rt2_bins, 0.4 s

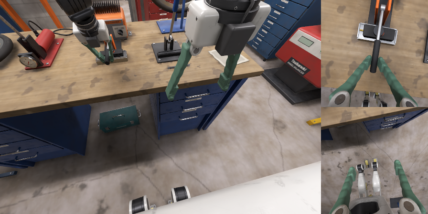R 406 -145 1043, 1 0 -100, 0 -100 0, 124. L 752 120 941, 35 0 -94, 0 -100 0, 19. Camera 232 -15 1254, 55 -12 -83, -21 -98 0

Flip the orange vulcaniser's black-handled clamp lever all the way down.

0 128 128 128 128 128 128 0 128 128 136 129 126 128 135
